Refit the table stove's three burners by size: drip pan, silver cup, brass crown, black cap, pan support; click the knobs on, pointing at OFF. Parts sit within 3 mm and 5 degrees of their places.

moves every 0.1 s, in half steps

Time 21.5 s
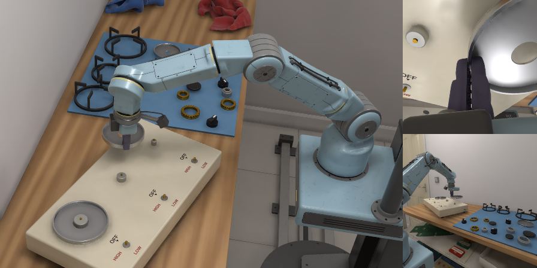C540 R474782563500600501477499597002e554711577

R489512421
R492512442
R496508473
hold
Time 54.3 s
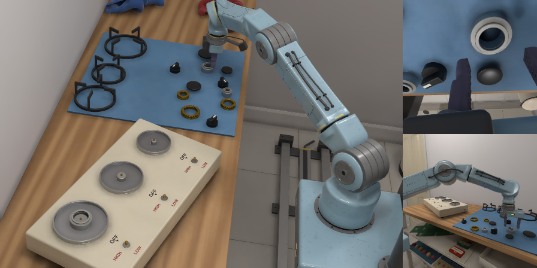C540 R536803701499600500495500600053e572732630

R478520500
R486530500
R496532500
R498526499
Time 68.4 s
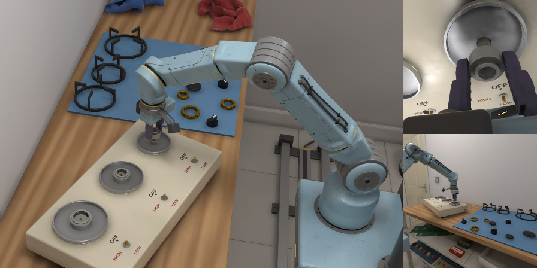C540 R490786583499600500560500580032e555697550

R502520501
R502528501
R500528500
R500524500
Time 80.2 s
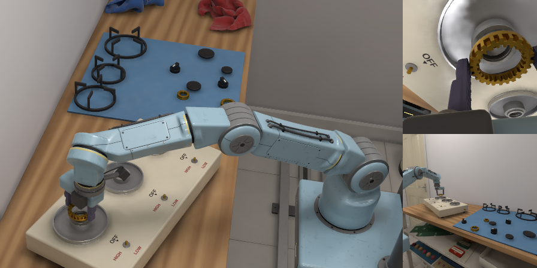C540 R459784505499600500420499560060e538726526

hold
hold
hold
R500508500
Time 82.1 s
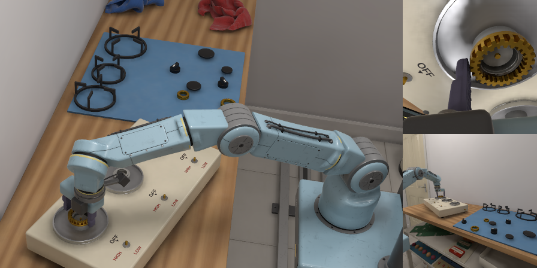C540 R459790505499600500420499560068e538727526

R505482496
R504470498
R508458510500502500500
R520448532500504500500
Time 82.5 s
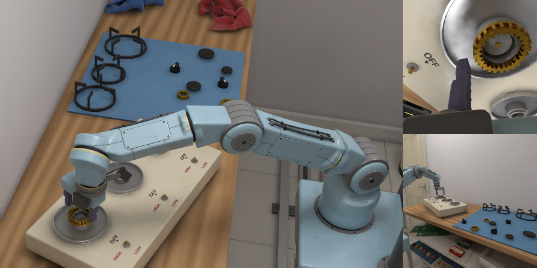C540 R460784505499600500420499561068e539724526

R534452558500508500491e537426524
R546468577500512500500
R553484588500516500500
R557494593500516500500
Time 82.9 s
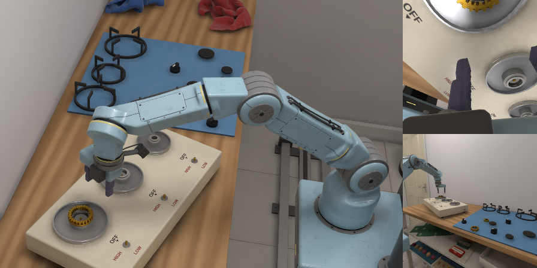C540 R469776520498600500426499567059e549707533

R557500593501516498500
R558504592501518498500
R554508589500518500500
R555510592500520500500
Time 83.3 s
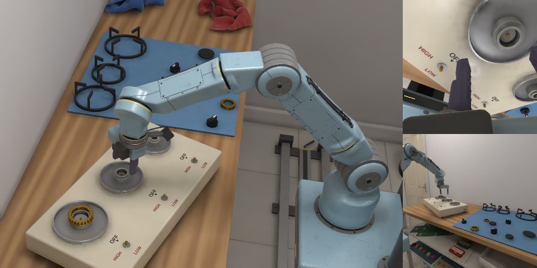C540 R482777540499600500435499576059e558695542

R555510592500520500500
R555512592500520500500
R555514592500522500500
R555516592501522498500
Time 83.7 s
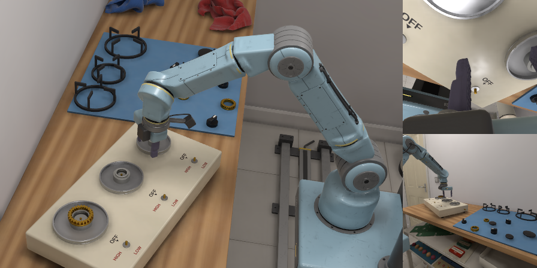C540 R494780560498600500449499586059e566688551

R554518589501520498500
R555518592500520500500
R555518592500522500500
R554518589500522500500e512492529
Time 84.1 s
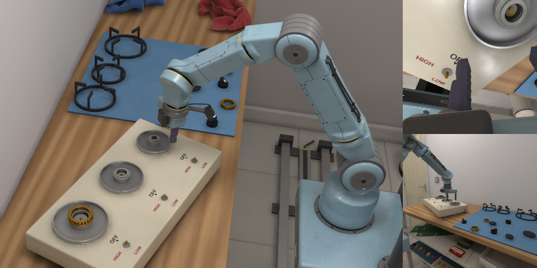C540 R507784580499600500463499593059e570685558

R554520589500522500500e509496530
R553520591500520500500
R555522592500520500500
R555522592500520500500
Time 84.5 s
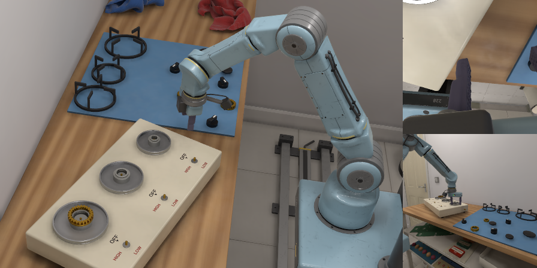C540 R519788600499600500478500598059e573685566

R554522589500522500500
R555524592501520498500
R556526590500520500500
R553524588500518500500
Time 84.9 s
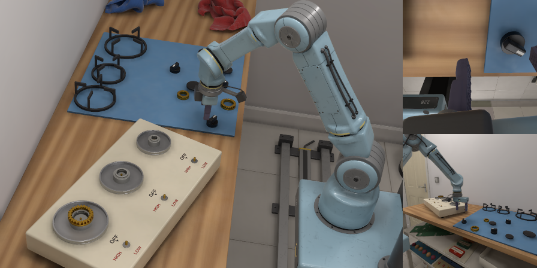C540 R531794620499600500494500600059e573687577

R554524589500518500500
R554528589500516500500
R553528588500516500500
R553530588500516500500
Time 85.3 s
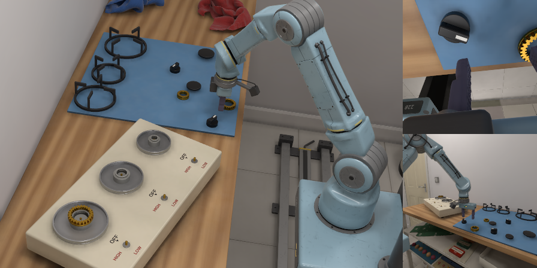C540 R543799639499600500506500600059e574691590

R544528573500512500500
R534524555e498522537
R518516531e495514518
R507508512e497506508
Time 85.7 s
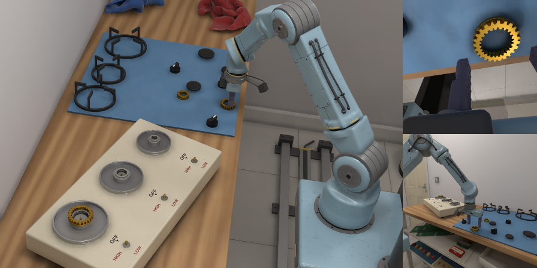C540 R550804651499600500512501599059e574695598

Re499500502
hold
hold
hold
R493506500
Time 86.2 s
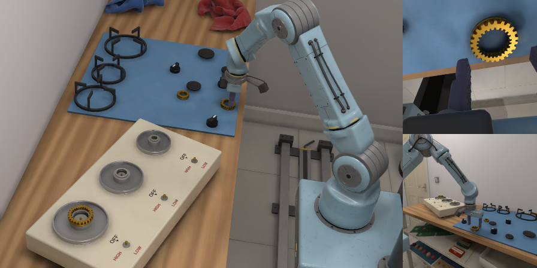C540 R550805651499600500512500599059e574695599

R486512500
R486520500
R493524500
R497522501
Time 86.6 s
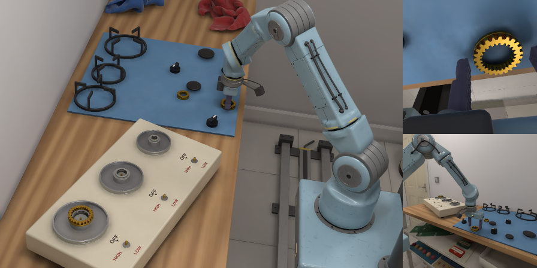C540 R548809651499600500511500599059e572698600

R500516500500502500495
R501508503
R501504506
hold
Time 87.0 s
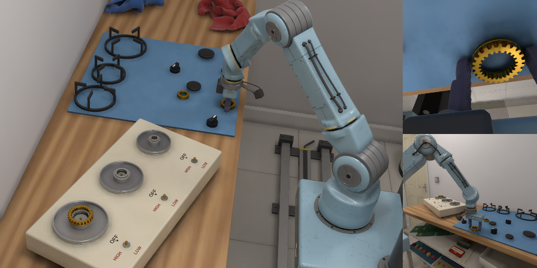C540 R548811652499600500512500599054e571700601

hold
R500498500500500500493
hold
hold
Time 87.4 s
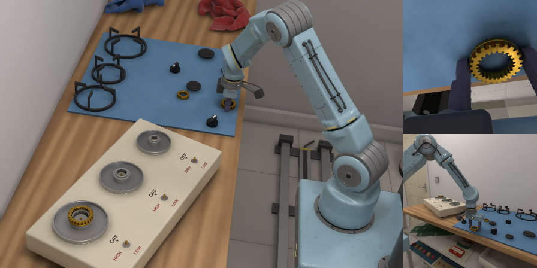C540 R548811652499600500512500599050e571700601

R500500500500500500495
R500496500
R498480499
R494462491
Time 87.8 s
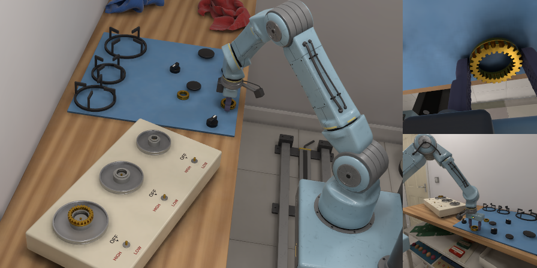C540 R548809652499600500512501599049e572699601

R478450464
R459448438
R446452421
R444460417
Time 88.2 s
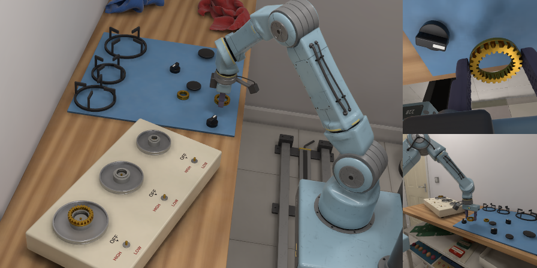C540 R540799641499600500512500599049e572692589

R441464415
R441466415
R442472413
R438472411
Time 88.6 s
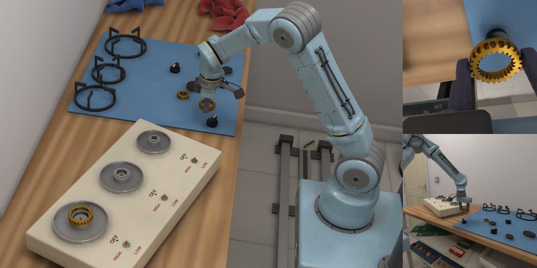C540 R527791622499600500512500599049e571688576

R438474411
R440476412
R439478409
R437480410
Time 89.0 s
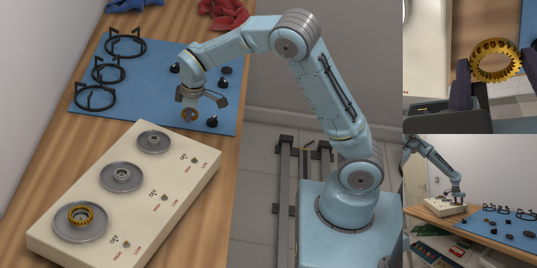C540 R514786603499600500512500599049e569687565

R437482410
R439484409e480512449
R440486412
R438488408
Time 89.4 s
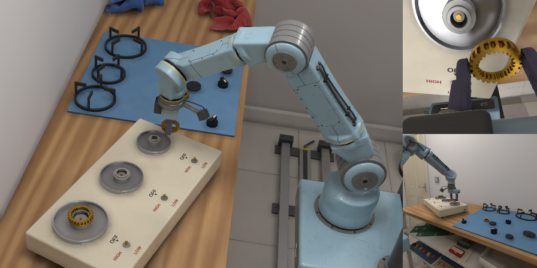C540 R500783583499600500512500599049e565689554

R438490411
R437492410
R438496408
R440500412
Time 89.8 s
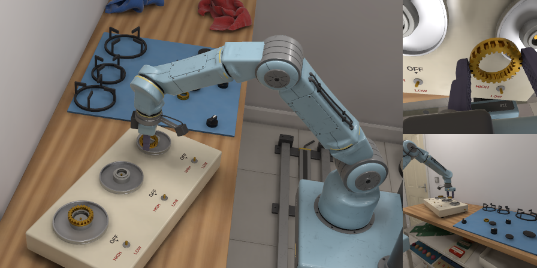C540 R487781564500600500512500599049e559694545

R438504411
R441510417
R457512434
R470512455
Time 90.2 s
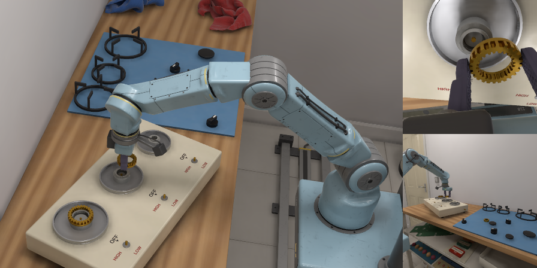C540 R475783546500600501512500599049e551703537

R485508479499500502500
hold
hold
hold
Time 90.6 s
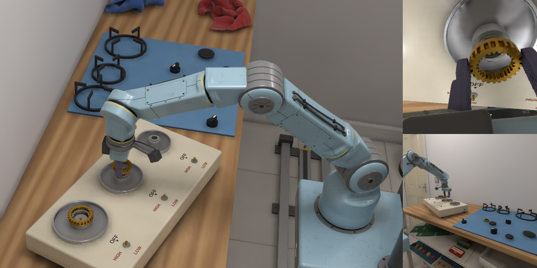C540 R473784543499600500512500599049e550705536

R500508500
R500516500
R500520500
R502520501
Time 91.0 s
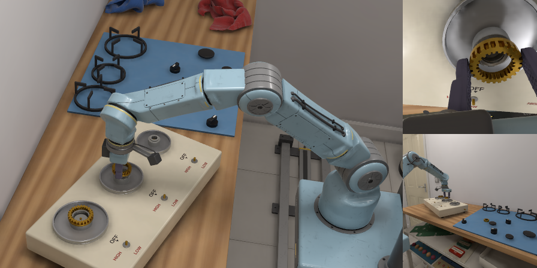C540 R473787543499600500512500599049e549706536

R502516501
R500512500
hold
hold
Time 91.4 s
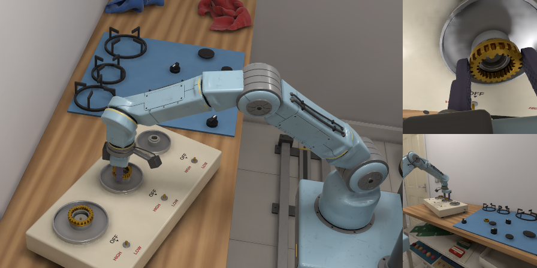C540 R473789543499600500512500599050e549706536

R500492500
R500480500
R500472500
R500476500
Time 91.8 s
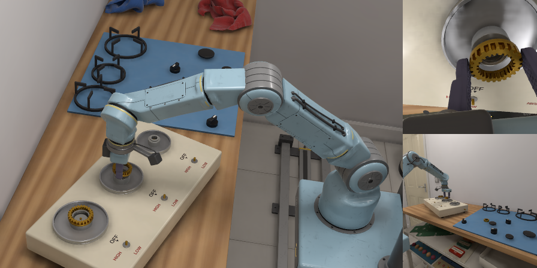C540 R473786543499600500512500599049e550705536

R500484500
R500494500
hold
hold
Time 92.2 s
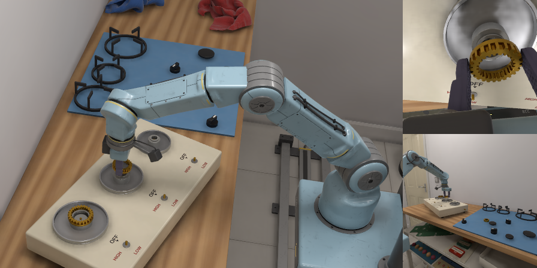C540 R473784543499600500512500599049e550704536

R498508499500500493500
R498518499500500486500
R497524501500500486500
R500522500500500488500
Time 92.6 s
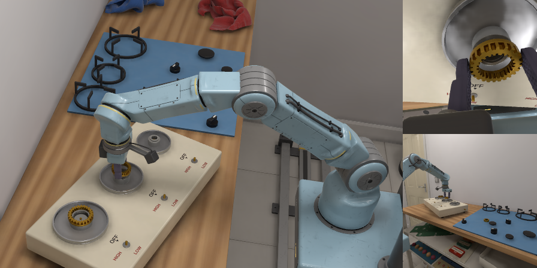C540 R472787543507600500512499599049e546709537

R502518501
R500514500
hold
hold
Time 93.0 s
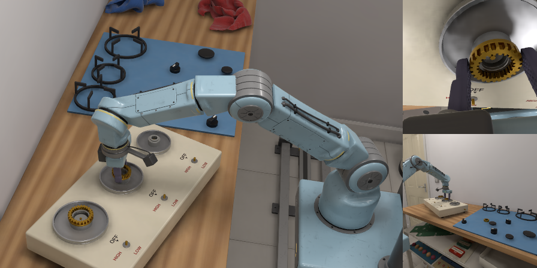C540 R473790543509600500512499599049e545711537

R500504500498500499510
R500504500498500499509
hold
hold
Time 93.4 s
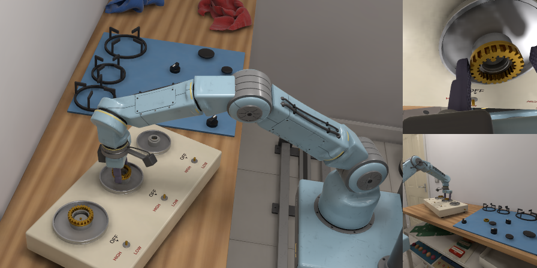C540 R473790543510600499512499599059e544711537

R500498500
R499494497
R499488494
R500478496
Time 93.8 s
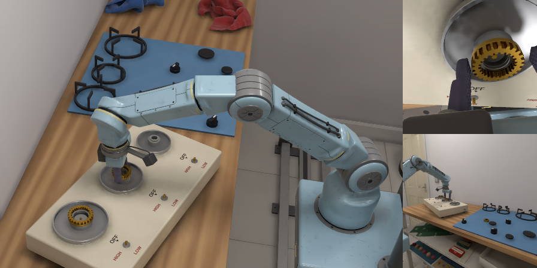C540 R472789543510600499512500599059e545711537

R502466504
R514460530502498501500e517476506
R526464559502496501491
R537476583499492502500
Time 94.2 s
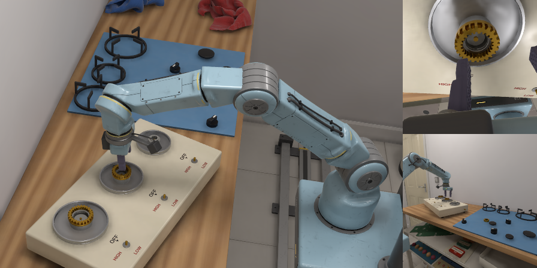C540 R475781549509600500511499599057e548706539

R541484595498490503500
R543490599501488503500
R543492599502488504500
R546496603502486504500
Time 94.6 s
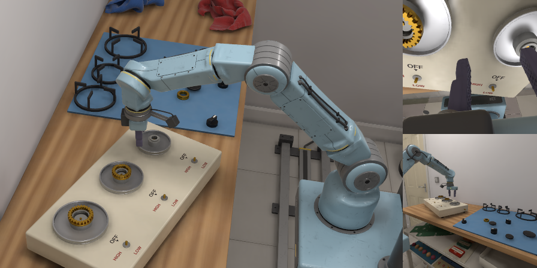C540 R485779570507600500502499600050e555698549

R546496603500486504500
R543496599500486504500
R542498598501488503500
R545498600501488503500
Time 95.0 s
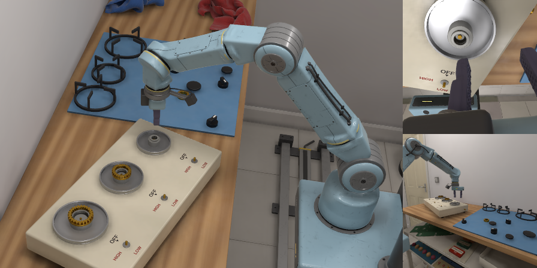C540 R495778592503600501492500600050e561693561

R545500600500486504500
R545500600500486504500e518492547
R542500598501488503500
R543500596501490503500
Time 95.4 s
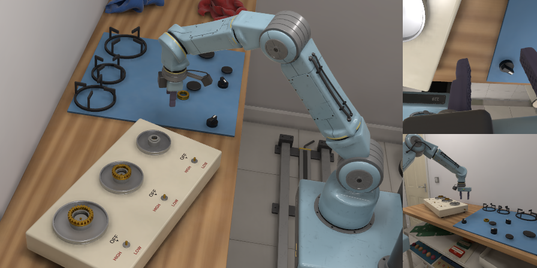C540 R504778613501600500482500598050e565691571

R542500594501492503500
R535500575499494502500
R523502553
R512500526
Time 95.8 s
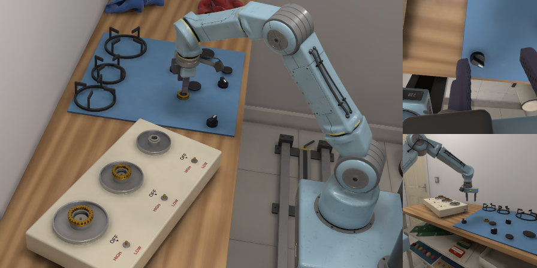C540 R512778630499600500477500597050e568692581

R504498509
hold
hold
B500498500
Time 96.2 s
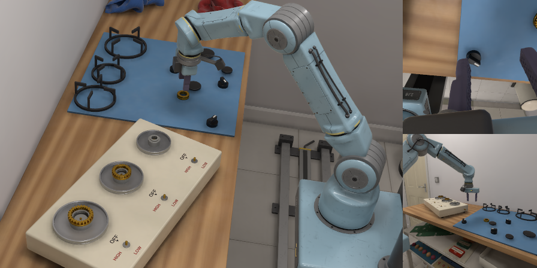C540 R513778631499600500478500597050e568692581

B500490500
B500477500
B500462500
B500452500
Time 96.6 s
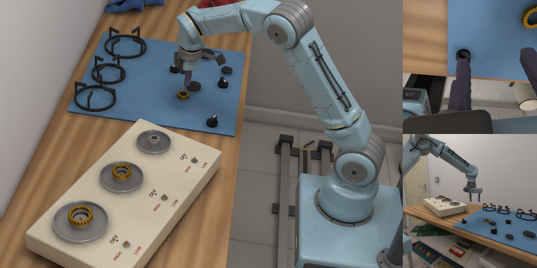C540 R514778639499600500478500597050e569692590

B500448500
B500452499
B500463499
B500478500
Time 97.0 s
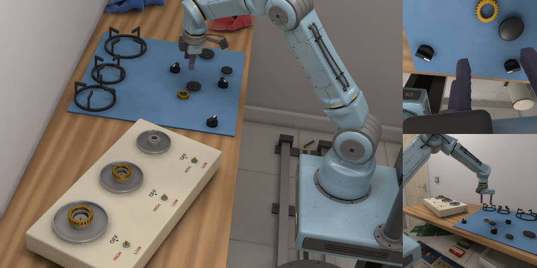C540 R516778661499600500478500598050e571692610

hold
hold
hold
hold
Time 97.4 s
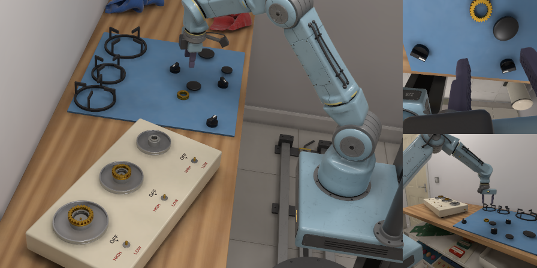C540 R516778662499600500478500597050e572692612

hold
hold
R500514500
R500534500
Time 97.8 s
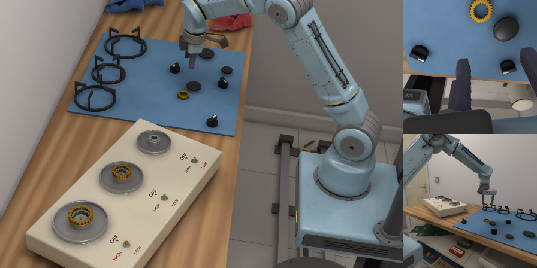C540 R516780662499600500478500597050e571692612

R498558499
R500576500
R500582500
R500582500
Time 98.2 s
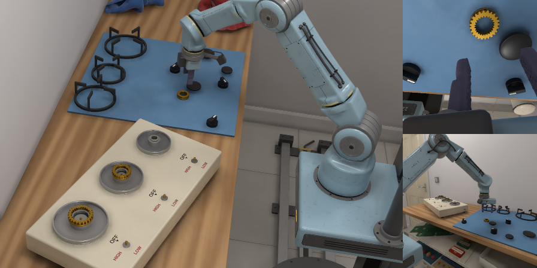C540 R516796662499600500478500597050e566697615

R498566499
R500544500
R500522500
hold
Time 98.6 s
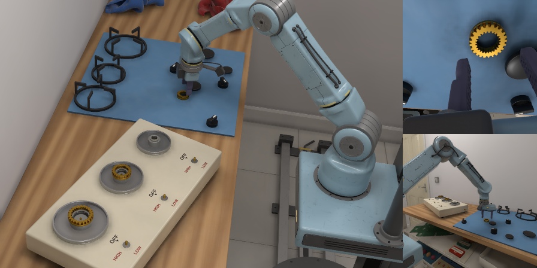C540 R516805662499600500478500597050e563702618

hold
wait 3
R499500497
hold
hold
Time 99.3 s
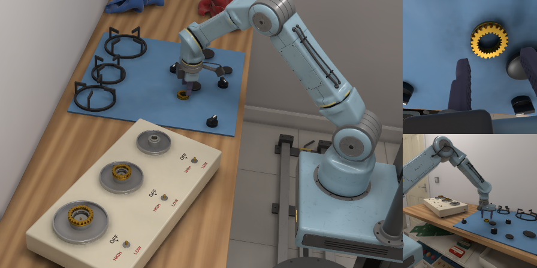C540 R516805661499600500478500597050e563702618

hold
R492506497
R486512496
R488520497
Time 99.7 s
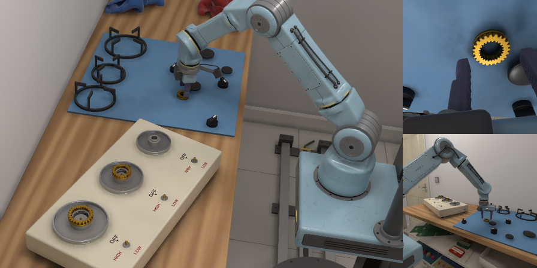C540 R514806661499600500478500597050e561703618

R494524498
R498524499
R500518500500500500494
R500508504
